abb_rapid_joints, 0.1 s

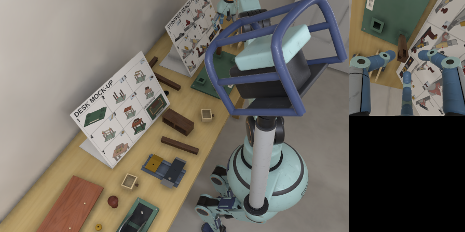R joints 58 32 62 13 77 -57, 344 -491 217, 8 0 -100, 100 -4 8, 48, tips 0 -32 146, 28 16 147, -27 16 147. Torso joints 226. Base. Camera -40 721 1167, 28 -52 -80, -88 -48 1
MoveAbsJ [57.6,32.3,62.5,12.6,77.4,-57.0], vmax, fine, tool0;
g_MoveTo 47.8;
Set_thumb [0.0,-32.0,146.5];
Set_index [27.5,16.2,146.7];
Set_middle [-27.2,16.2,146.9];
Set_torso [226.3];
Set_base [0.0,0.0,0.0];

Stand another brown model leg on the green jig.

MoveAbsJ [54.4,27.4,66.2,12.7,74.1,-46.4], vmax, fine, tool0;
g_MoveTo 47.4;
Set_thumb [0.0,-31.9,146.5];
Set_index [27.7,16.5,146.7];
Set_middle [-27.3,16.5,147.0];
Set_base [0.0,0.2,0.0];
